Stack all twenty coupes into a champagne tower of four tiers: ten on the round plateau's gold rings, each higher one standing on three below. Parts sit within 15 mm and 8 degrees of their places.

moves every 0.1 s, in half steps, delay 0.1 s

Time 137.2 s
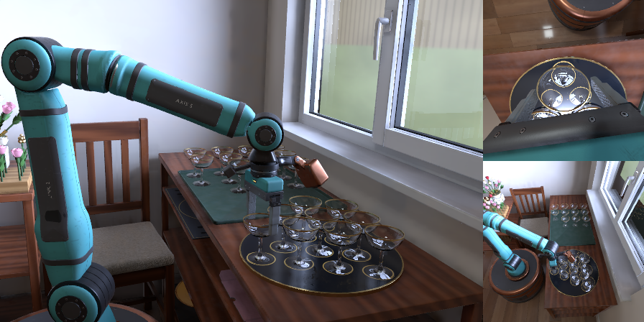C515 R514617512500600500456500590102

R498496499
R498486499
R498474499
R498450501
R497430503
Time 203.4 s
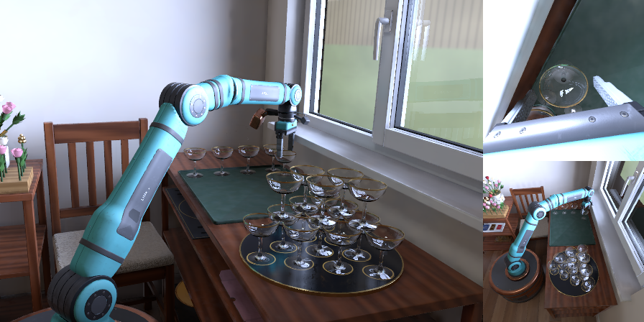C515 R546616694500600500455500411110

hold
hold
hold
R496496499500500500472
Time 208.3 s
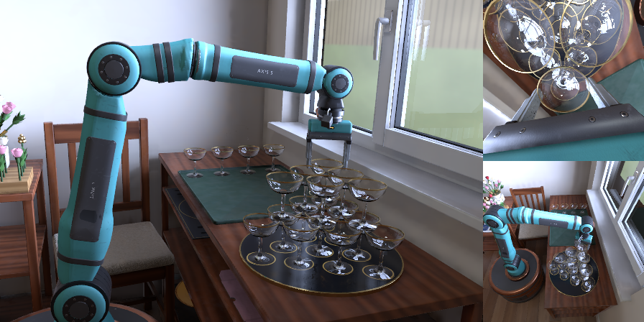C515 R559590552500600500400500507087

hold
hold
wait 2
R497486497
R497472497
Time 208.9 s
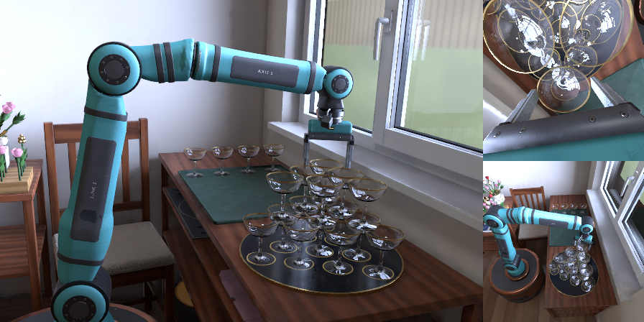C515 R560590552500600500400500508102

R498448499
R498430501
R490424512
R478434525
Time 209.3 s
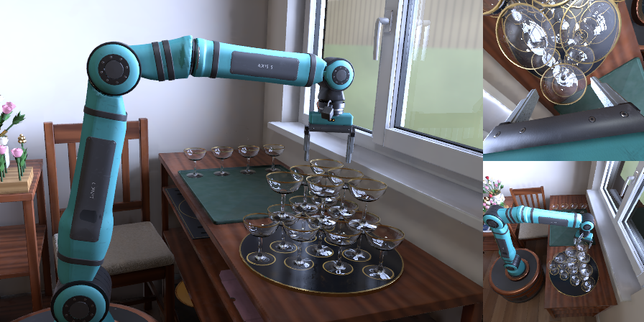C515 R559582552500600500400500508102

R460456551501502498500
R444476573500504500509
R430494592500506500500
R423504603500506500500
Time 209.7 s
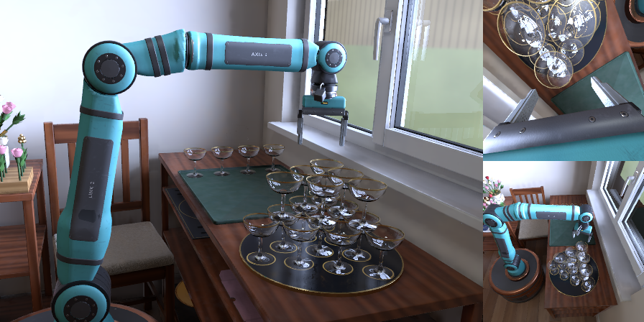C515 R552574562500600500400500509110

R422510607500508500500
R420514604500508500500
R422518605502508501500
R420520604502508501500
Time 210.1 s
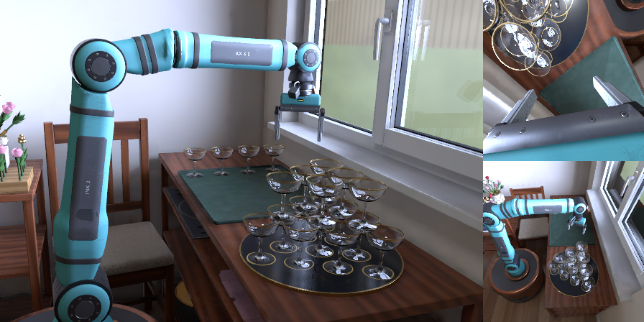C515 R539577581500600499401500514110

R422520605502508501500
R422522605502510501500
R422522605502510501500
R420524604502510501500
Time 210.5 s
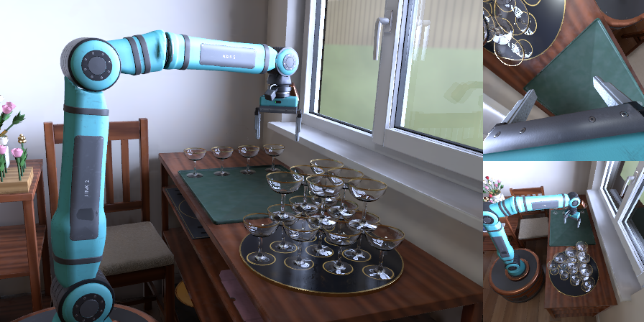C515 R525581600500600499402500519110

R422524605502510501500
R422526605502510501500
R422526605500510500500
R422528605500510500500
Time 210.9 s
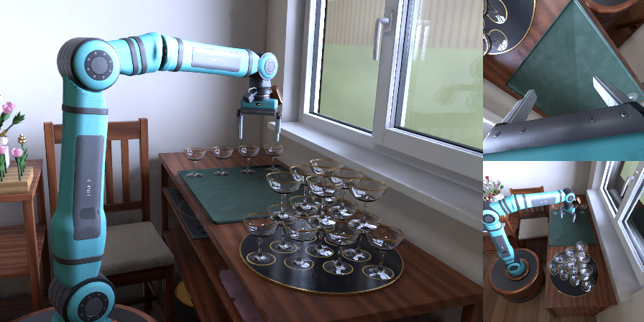C515 R512586619500600500403500525110

R424528605502510501500
R425528603502510501500
R423528603502508501500
R423528603502508501500
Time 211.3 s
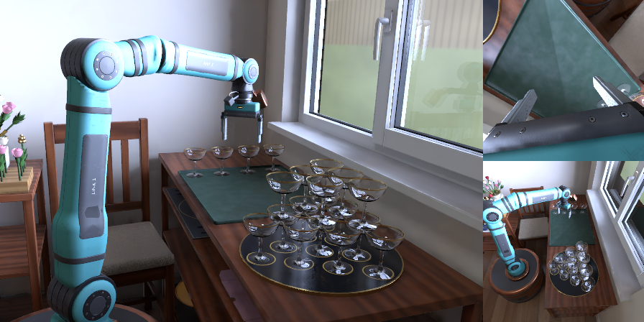C515 R498591637500600499405500531110

R422528605502510501500
R425530603502510501500
R422528605502510501500
R423530603502508501500
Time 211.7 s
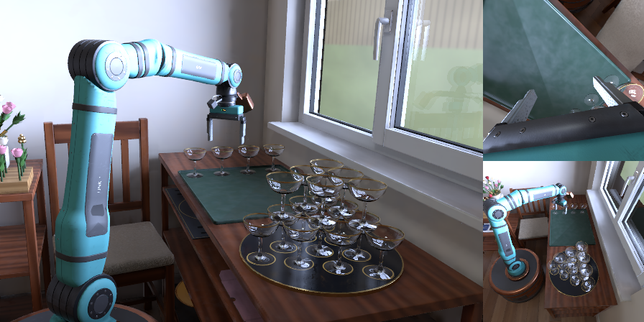C515 R485597656500600500407500537110

R422528605500508500500
R425530603500508500500
R425528603
R425528601502506501500
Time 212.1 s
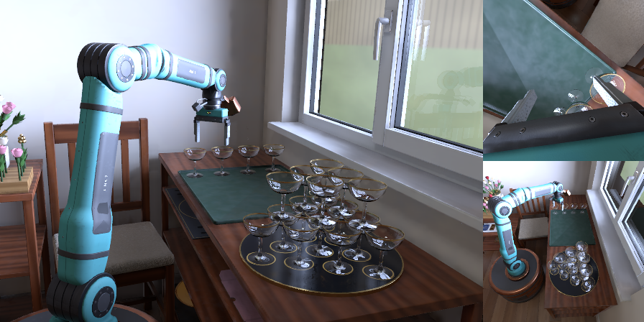C515 R473602673500600499409501541110

R430524592502506501500
R440522579
R457516556
R471508537502502501500
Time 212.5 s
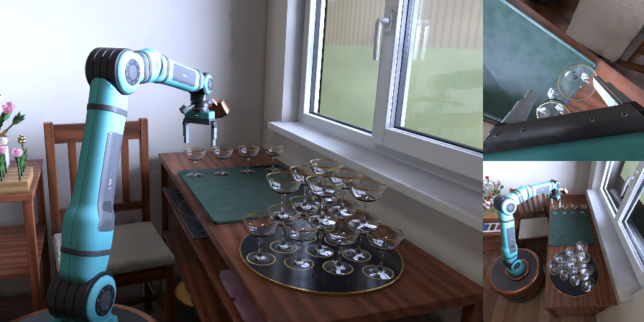C515 R460607691500600499410501544110

R484504518
hold
hold
hold
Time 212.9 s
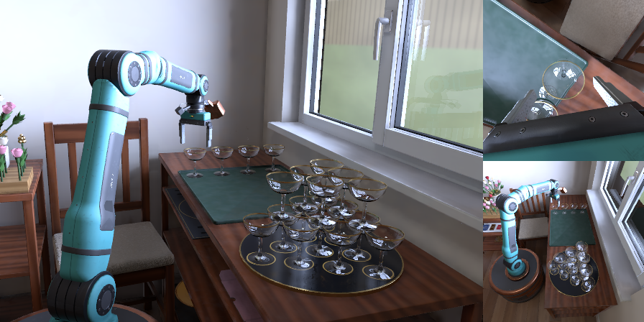C515 R457608695500600500411500545110

R499510498
R497526497
R497540497
R496542499
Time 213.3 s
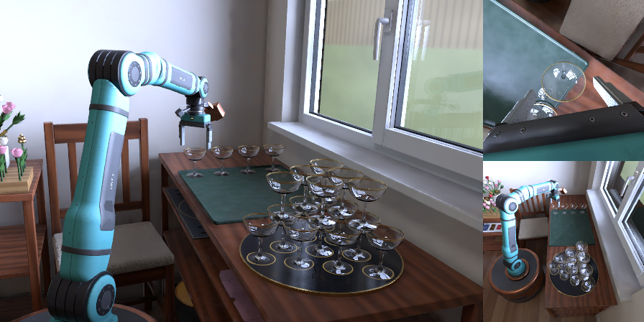C515 R457611695500600500411500545110

R498532499
R498522499
R498510499
hold
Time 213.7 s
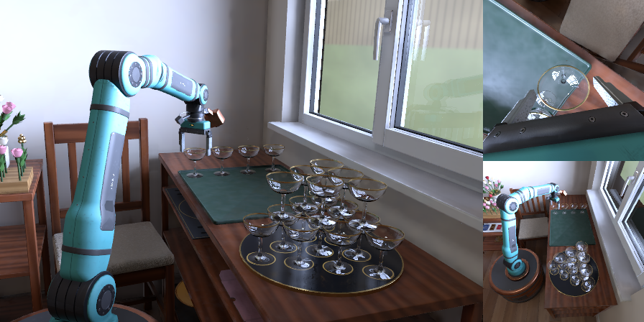C515 R457617695500600500411500545110

hold
R499498498500500500472
hold
hold
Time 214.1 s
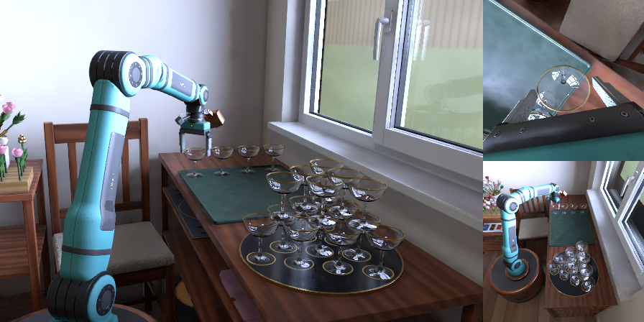C515 R457618695500600500411500545096

hold
R498492499
R498480499
R502466486
R510452463
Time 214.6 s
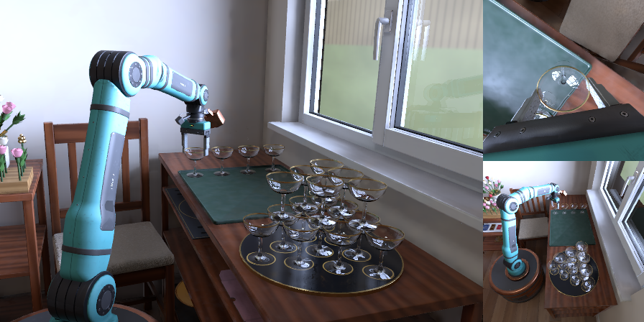C515 R457616695500600500411500545087

R521444435500502500500
R530440409
R539442393500504500500
R543444385
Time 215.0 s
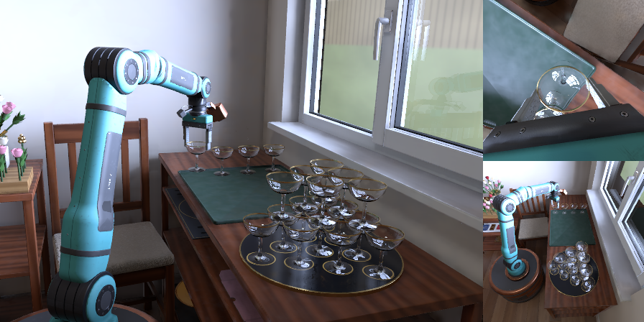C515 R461607683500600500411500546087

R546446384499504498500
R546448384499504498500
R546450382498504499500
R548452383500504500500
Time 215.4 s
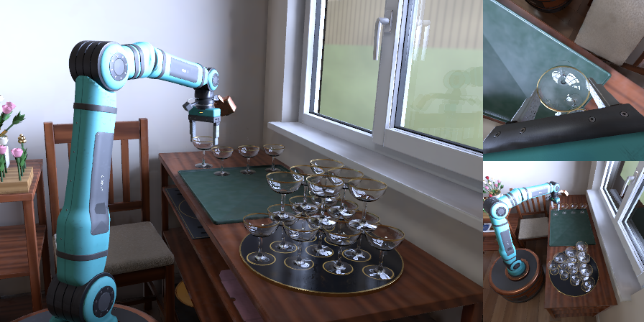C515 R469599665500600500412500548087

R550452383500504500500
R552454384499506498500
R554454384
R554454384498504499500
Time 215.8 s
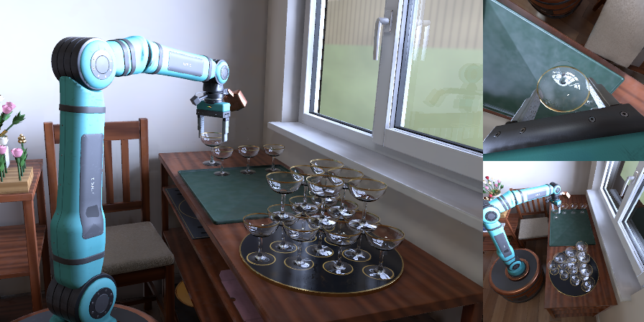C515 R479590642500600500414500551087

R556454385500504500500
R558454385500506500500
R560456386498506499500
R562456387498506499500
